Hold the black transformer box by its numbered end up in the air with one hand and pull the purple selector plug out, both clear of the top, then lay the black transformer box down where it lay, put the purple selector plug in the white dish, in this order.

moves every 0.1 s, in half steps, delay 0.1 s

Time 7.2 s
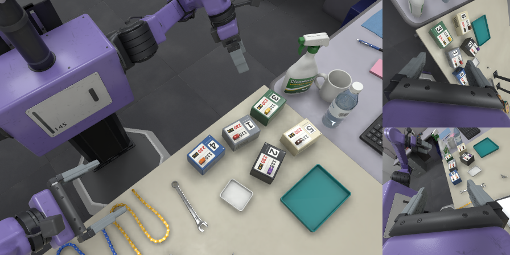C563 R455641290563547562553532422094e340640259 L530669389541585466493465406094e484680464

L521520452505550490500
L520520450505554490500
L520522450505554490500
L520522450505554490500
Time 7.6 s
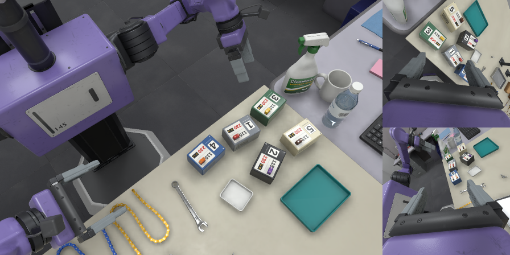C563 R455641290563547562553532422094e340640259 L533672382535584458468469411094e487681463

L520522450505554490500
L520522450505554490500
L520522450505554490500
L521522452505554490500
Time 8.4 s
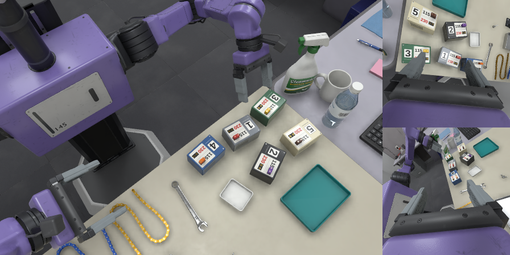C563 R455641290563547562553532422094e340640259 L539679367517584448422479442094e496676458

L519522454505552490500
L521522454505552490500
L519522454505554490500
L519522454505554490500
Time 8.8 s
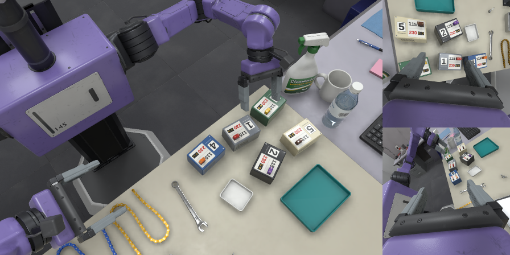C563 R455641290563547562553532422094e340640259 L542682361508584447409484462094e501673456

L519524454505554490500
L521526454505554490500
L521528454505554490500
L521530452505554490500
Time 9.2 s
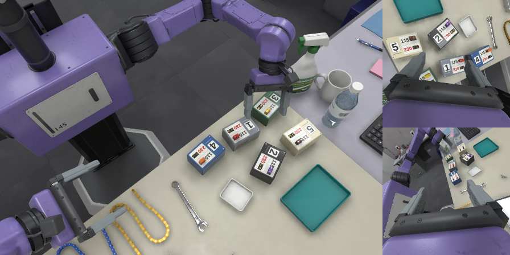C563 R455641290563547562553532422094e340640259 L546686353496586449401490492094e509666449

L522532451504552488500
L522538451504552488500
L524544450505552490500
L525548452503550490500
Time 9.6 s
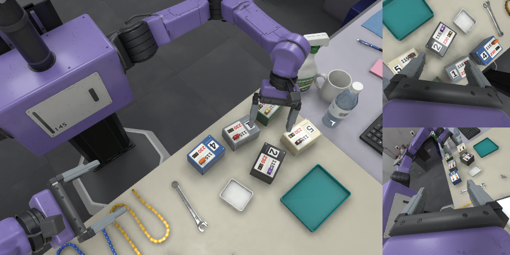C563 R455641290563547562553532422094e340640259 L548691347488588453401495516094e514661443

L523552453504546492500
L521552458502538493500
L517548466502530493500
L513538476500520496500
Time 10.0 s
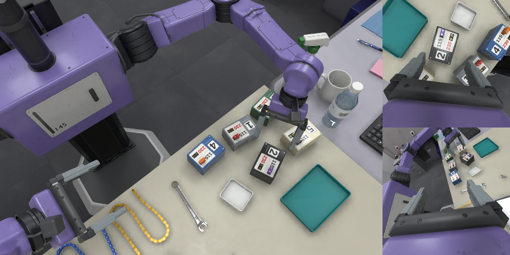C563 R455641290563547562553532422094e340640259 L552699339480589460409498542094e520654432

L507522485
hold
L501504497
hold
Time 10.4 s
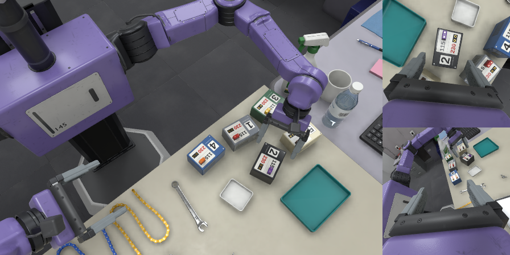C563 R455641290563547562553532422094e340640259 L554703337478590461412500548094e521653429

hold
L500504500
L496522495
L494542489501500497500
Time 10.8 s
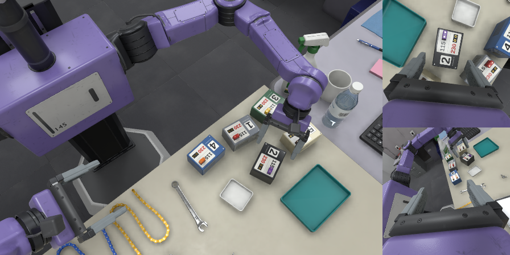C563 R455641290563547562553532422094e340640259 L554703337478590461412500548094e521653429

L490564485
L489572483
L489572483
L491562486
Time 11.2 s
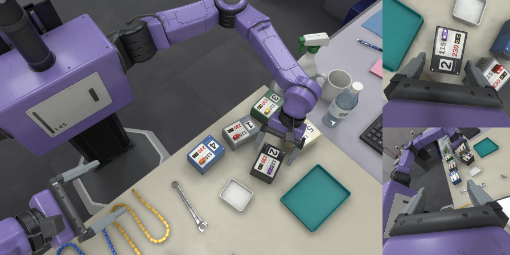C563 R455641290563547562553532422094e340640259 L552713334479590462412500548094e522654427

L494548489
L495534491
L498520494
hold
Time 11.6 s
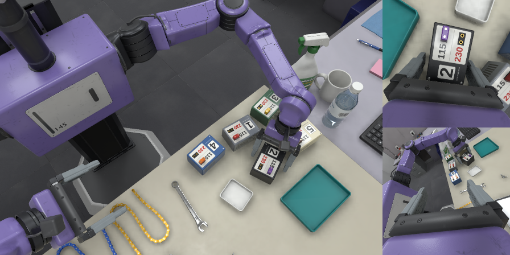C563 R455641290563547562553532422094e340640259 L552720333479590462412500548094e522654426

hold
L500502500500502500460
L500500500500502500460
L500500500500502500460
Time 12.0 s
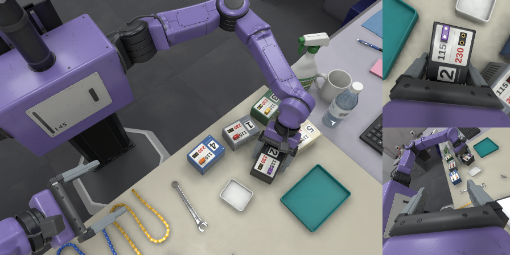C563 R455641290563547562553532422094e340640259 L551720333479590462413500549074e523654425

L500500500500500500490
L500500500500500500490
L500500500500500500490
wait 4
R517502505492498496492 L500484500
R535504508485494495483 L499464498
R561506514475490490500 L497438497497500499500
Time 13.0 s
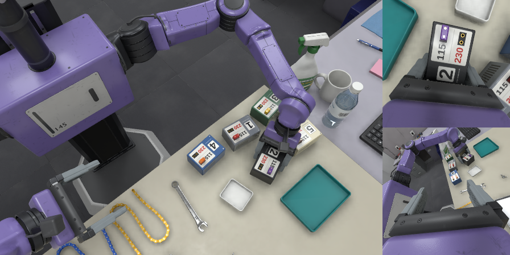C563 R456641290563548562554531421077e342639259 L551720333479590462413500549074e522654426

R577506518467486486492 L492412490492502496500
R589508522461484482500 L480394482486504492500
R596508524457484482492 L467390469481506490500
R601510525456484480500 L457394458475506486500
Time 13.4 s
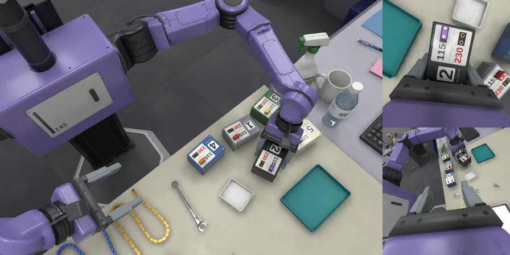C563 R466642293562552559560517422069e351637259 L551711332480590461413502549074e522653427

R603510524454484481492 L450402450470508483500
R603512524456484480500 L445410448467508480500
R603512524454484481491 L444416446465510481500
R603514524457484482500 L442422447465510481500
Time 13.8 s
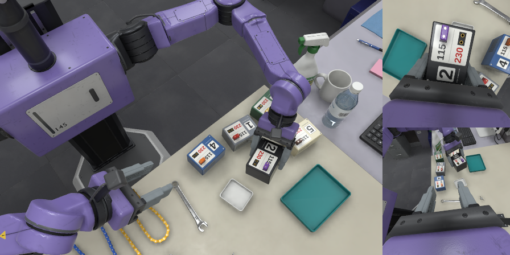C563 R483644297562559551568491427044e369632262 L543695324487585448416519551074e520653431

R605516523454484481492 L442428447465510481500
R605520523457484482500 L445432448467510480500
R603524524457484482500 L448438451468508482500
R594528525461486482500 L454446457473508484500
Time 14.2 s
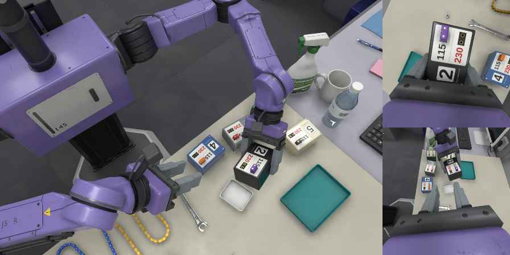C563 R497646300564564544572472436036e380630266 L536686316492577437421534551074e520653432

R585532522464488483500 L459452464476506487500
R567532520472490487500 L468460471481506488500
R550530515479492489500 L475468479484504491500
R531522510487496494500 L483478487
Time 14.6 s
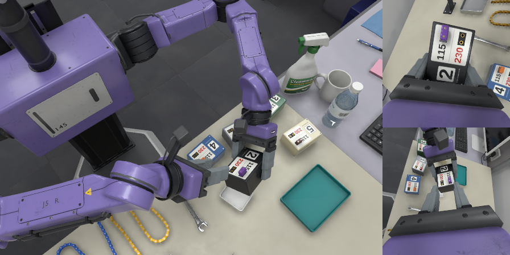C563 R511651304566566536573454450036e393630273 L530679310496569427426547548074e520652432

L489486493493502498500
hold
L496492501
hold
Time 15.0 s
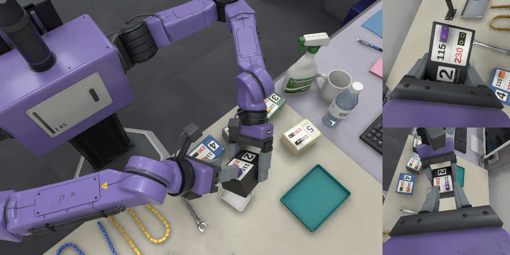C563 R514654305567566534573450453036e395631274 L528677308496566425428550548074e520652432

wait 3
R496496501
L496494501
hold
R496498501
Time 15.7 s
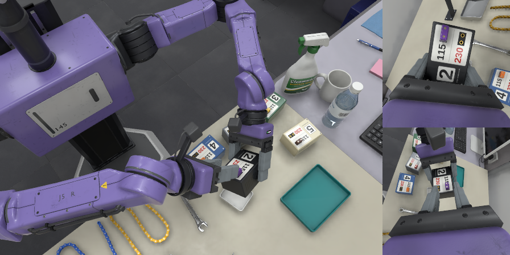C563 R514654305567566534573450453036e395631274 L528677308496566425428550548074e520652432

L497494503498500501500
hold
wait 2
R511512507 L498494501
R523526511499500498500
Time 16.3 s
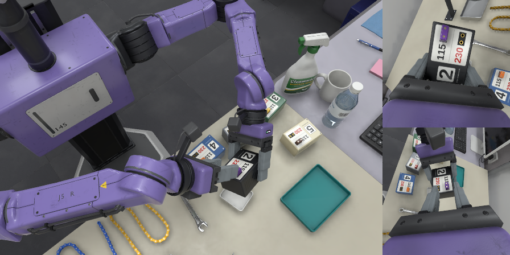C563 R514654305567566534573450453036e395631274 L528677309496566425428550548074e520652432

R533536515
R535536515
R528530513e525512514
R521522509e519508512
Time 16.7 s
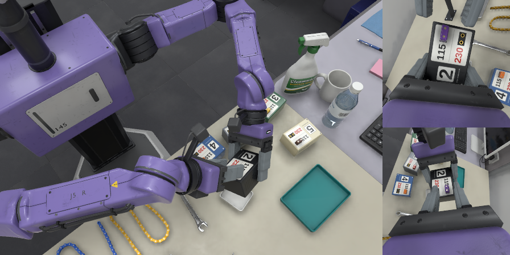C563 R518658306567566534573450453036e399633276 L528677308496566425428550548074e520652432

Re512502508
hold
R501502502502500499500
R499498503502500499464
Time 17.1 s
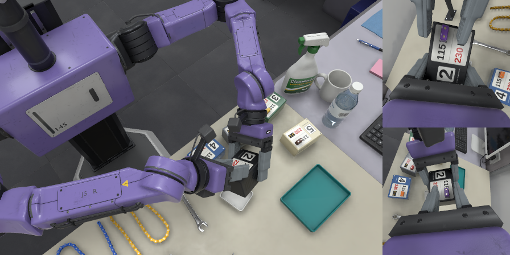C563 R521661307567566534572450453036e401634277 L528677308496566425428550548074e520652432

R498498501
hold
hold
hold
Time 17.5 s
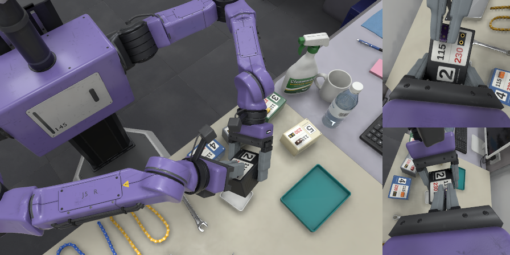C563 R521661307568565534572450452009e401634277 L528677308496566425427550548074e520652432

R498498501
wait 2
R497496503491506505500
R498492505486510507500
R496490506494504502500
R494488507508494493500
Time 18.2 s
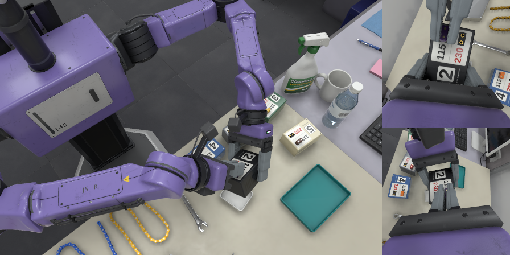C563 R521661308567568529572450452009e402631279 L528677308496565424428550547074e519653433

R494490502514490491500
R494490500
R496492501495504504500
R498492507483512511500
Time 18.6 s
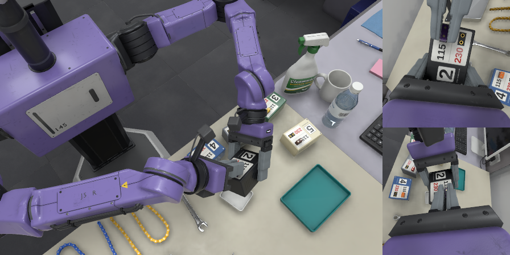C563 R521660307568564535572450452009e401634277 L528677308496565425428550547074e519653433

R496492508491506505500
R496490506506496493500
R494490500513490489500
R493492498510494492500
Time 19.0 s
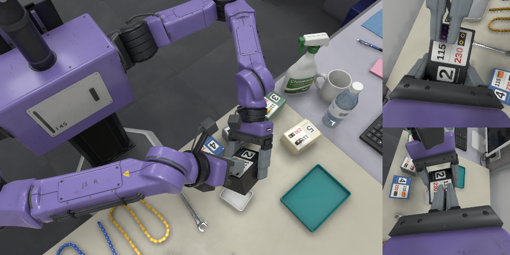C563 R521660308568566533572450452009e401633278 L528676309496565424428550547074e519653433

R496492501495504504500
R498492507483512511500
R497490510491506505500
R496490506506496493500
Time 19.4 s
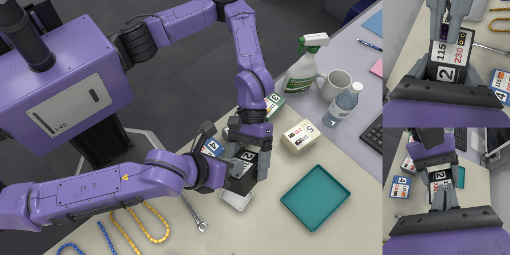C563 R521660309567569528572450452009e402631280 L528676309495565424428550547074e519653433

R494490500514490491500 L499502498502498499500
R493490498510492492500 L499502496
R494490502495504504500
R497490510485512510500
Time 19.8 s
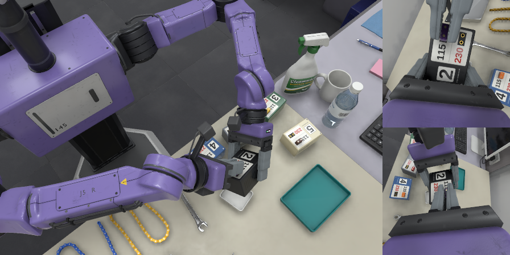C563 R521659308568566534572450452009e401633277 L528676308496565424428550547074e519653433

R497488510491506505500
R494486507506496493500
R491484503514490491500
R491482503
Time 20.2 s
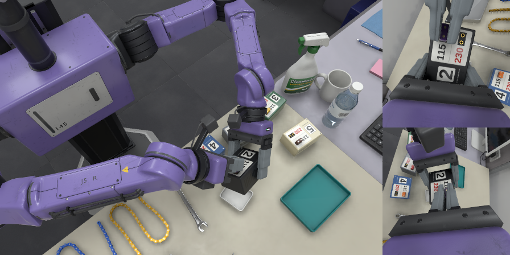C563 R521658309567567532572450452009e401632278 L528677309496565424427550547074e519653433

hold
hold
hold
hold
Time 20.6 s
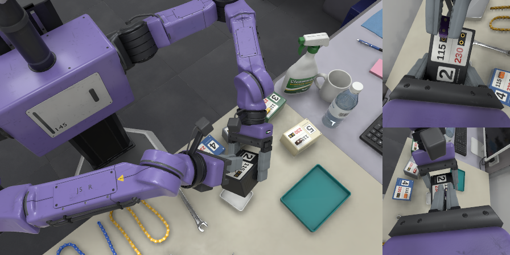C563 R520657310568565535572450453009e400633277 L528677309496566425427550547074e520652432

hold
hold
hold
R484492491504502500500 L509506514504498505500
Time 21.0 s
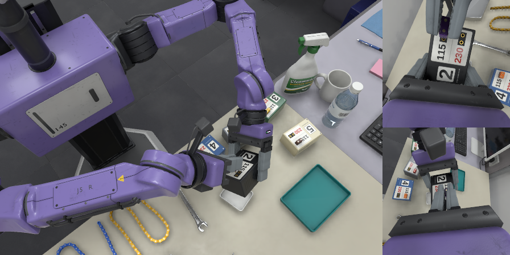C563 R520657309568565535572450452009e400633277 L528677308496566425427550547074e519652432

R469488479510502503500 L522520526512496510500
R455498465517506506500e460502468 L539540543523494517500
R451518459526508512500 L550554554531492521500
R459550458532510516500 L560566563536490523500
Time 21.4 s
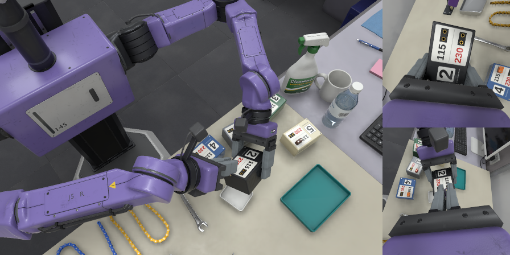C563 R515657306567564537572455447009e396633273 L533682313494572431423541550074e519653433

R471578462534510517500 L565572567539488526500
R484600469536510517500 L567580571539488526500
R492612473536510517500 L567584571540488528500
R496618478534512517500 L562592569539488524500
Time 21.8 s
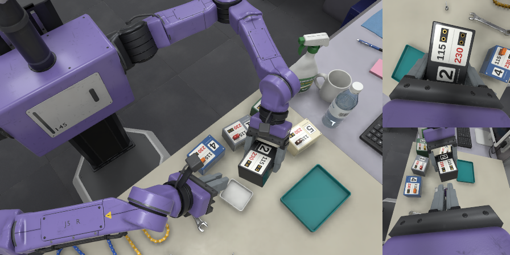C563 R512667301564563544573470438009e393639269 L541693322488582445417522552074e520653432

R497620480533512515500 L555596563536490523500
R498618482529510515500 L544596550528492517500
R498612482528510513500 L530592536520494514500e511512477
R499600485523508511500 L517580522
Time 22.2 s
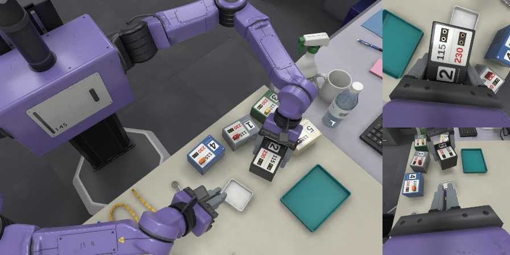C563 R512687297561560552570489430009e394654267 L550710332480590461413502549074e522653427

R498588488518506508500 L507566512
R497568492513504506500 L502548506
R498552494508504505500 L499532503
R497532497505502502500 L499516503
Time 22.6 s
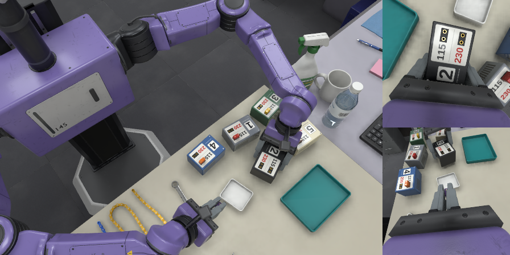C563 R512699295560557555569498427009e395662267 L551719333478590463413499549074e522655426

hold
R497506499 L499498503
hold
hold
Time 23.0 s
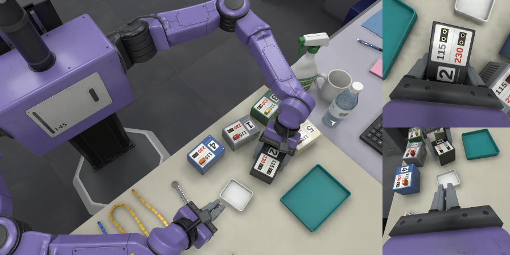C563 R512702295560557556568499427009e395663267 L551720333479590462413500549074e522655426

hold
hold
hold
R501498502
hold
R503498501
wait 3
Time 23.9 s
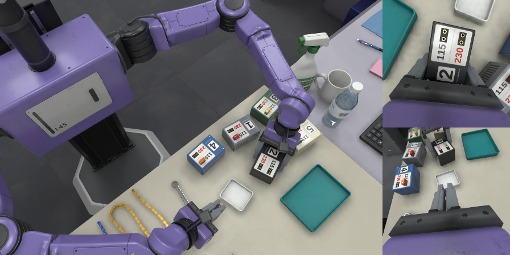C563 R512702295560557556568499427009e395663267 L551720333479590462413500549074e522655426

L501494502498500501500
hold
hold
hold
hold
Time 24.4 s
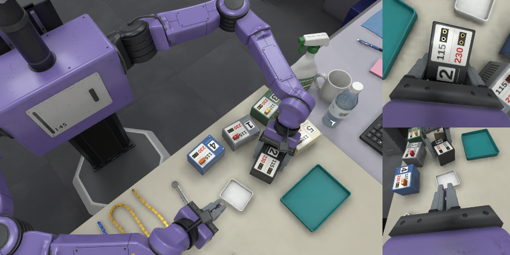C563 R512702295560557556568499427009e395663267 L551720333479590462413500549074e522655426

hold
R498500501
L498494501
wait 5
L498498501500500500520
hold
R498498501
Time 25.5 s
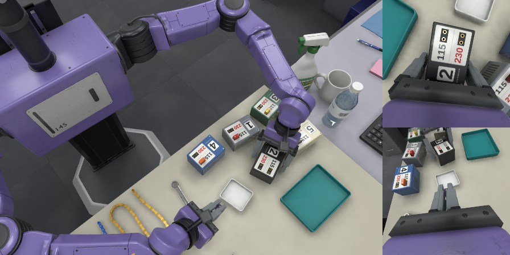C563 R512702295560557556568499427009e395663267 L551720333479590462413500549094e522655426

hold
R507502506 L501494502
R520508520501500502500 L503474508
R537516537 L507446512
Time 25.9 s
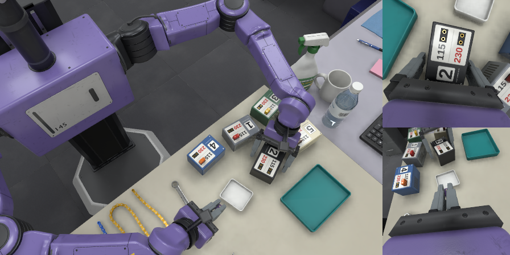C563 R513702296560557556568499427009e396663268 L551719333479590462413500549094e522655426

R556528554 L512416521
R565538559 L507396530
R562546558 L493388539
R552550549 L472394545
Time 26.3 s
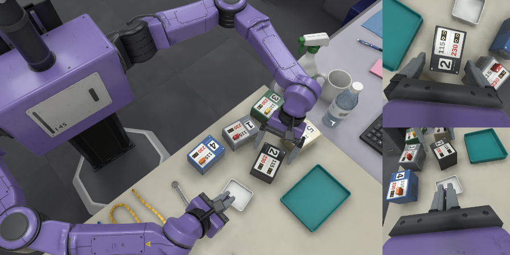C563 R520706303559558556569500427009e403665273 L553708336479590462413500549094e521654429

R537552536 L456414548
R523546521 L446436545
R513540512 L450458538503500501500
R507528506 L461472527
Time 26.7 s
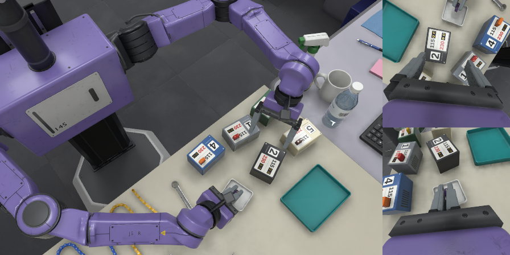C563 R526713309560557556568500427009e410670281 L547695343479590462413501549094e518656436

L475486518
L486492509
hold
hold
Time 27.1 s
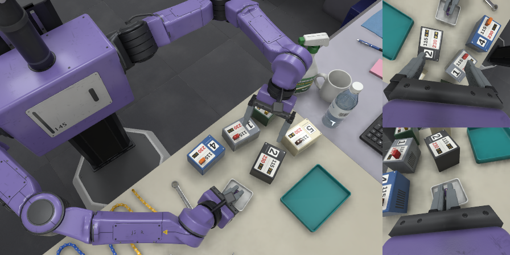C563 R526716309560557556568500427009e411672283 L543693346479590463413500548094e516658440

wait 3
R499502498
L501502497
hold
R499502498
hold
L500500500
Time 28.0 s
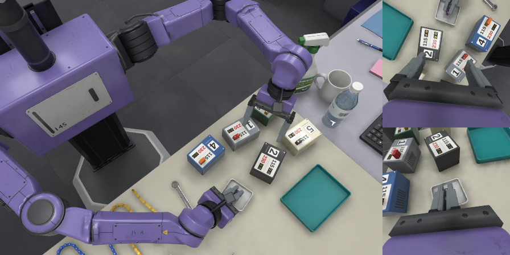C563 R526716309560557556568500427009e411672283 L543693346479590463413499549094e516658439

hold
hold
R499502498501500502533
hold
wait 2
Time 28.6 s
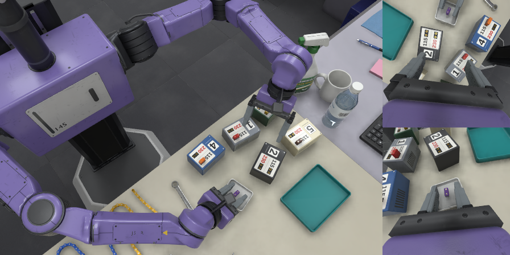C563 R526716309560557556568501427042e411672283 L543693346479590463413499549094e516658439

R500488500
R500464500
R496434495
R484404485
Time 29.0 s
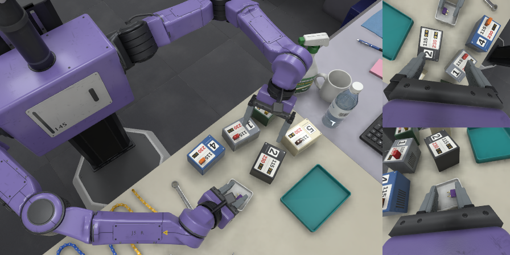C563 R526714309559558556568501427042e411670282 L543693346479590463413499549094e516658439

R472392476
R462394465
R459408464
R462428467e462456465 Le500500500
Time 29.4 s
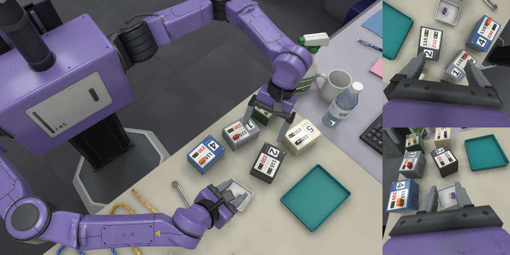C563 R523699305560558556568501427042e405662275 L543693346479590463413499549094e516658439

R471450474
R482472485
R491486493
hold
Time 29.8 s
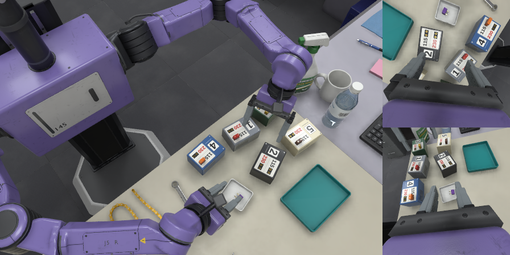C563 R519691301560558556568501427042e402658272 L543693346479590463413499549094e516658439

hold
hold
hold
hold
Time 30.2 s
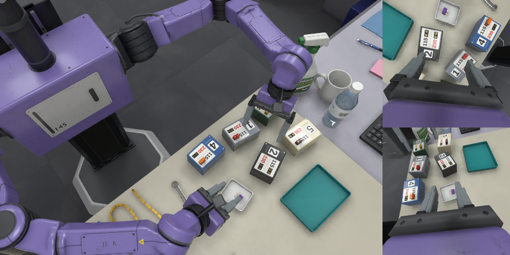C563 R518691301559558556568501427042e402658272 L543693346479590463413499549094e516658439

hold
hold
hold
hold
